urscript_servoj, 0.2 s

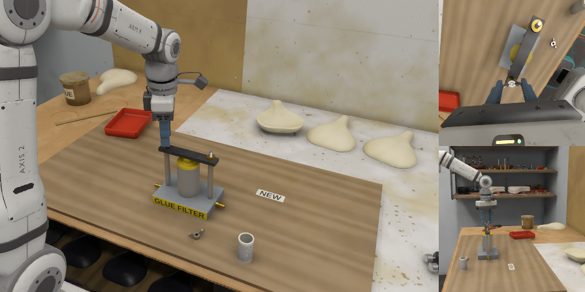R joints 3 8 111 0 60 -119, 494 -19 187, 1 0 -100, -90 -44 0, 39. Torso joints 348. Base. Camera -181 -424 657, 79 31 -54, 38 -92 3
servoj([0.0436, 0.1362, 1.9454, -0.0009, 1.0546, -2.0738])
rq_move(165)
set_torso([0.348])
set_base([0.000, 0.000, 0.0000])

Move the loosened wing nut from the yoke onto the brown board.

servoj([0.0434, 0.1328, 1.9381, -0.0011, 1.0656, -2.0735])
rq_move(185)
